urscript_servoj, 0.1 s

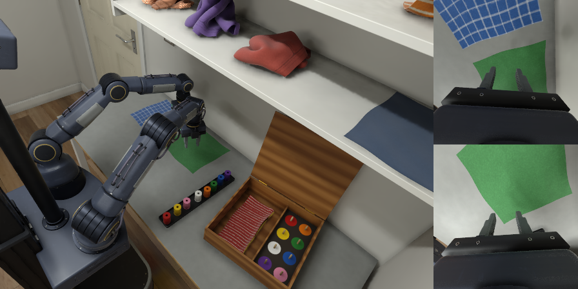R joints -20 56 0 61 -20 71 -38, 585 -37 909, -1 0 -100, 91 -41 -1, 44. L joints -16 64 -16 41 -6 80 77, 654 117 909, -1 0 -100, 92 -39 -1, 44. Torso joints 473. Base. Camera -26 -728 1835, 53 47 -70, 73 -68 10
servoj([-0.3553, 0.9749, -0.0062, 1.0702, -0.3420, 1.2450, -0.6633]) # right
rq_move(153) # right
servoj([-0.2872, 1.1162, -0.2742, 0.7159, -0.1003, 1.3903, 1.3458]) # left
rq_move(153) # left
set_torso([0.473])
set_base([0.000, 0.000, 0.0000])

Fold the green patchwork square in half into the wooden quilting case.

servoj([-0.2933, 1.0446, 0.0238, 0.9615, -0.3693, 1.2633, -0.8570]) # right
servoj([-0.2974, 1.1421, -0.2998, 0.7214, -0.0782, 1.3570, 1.4949]) # left
set_base([0.000, 0.000, 0.0002])
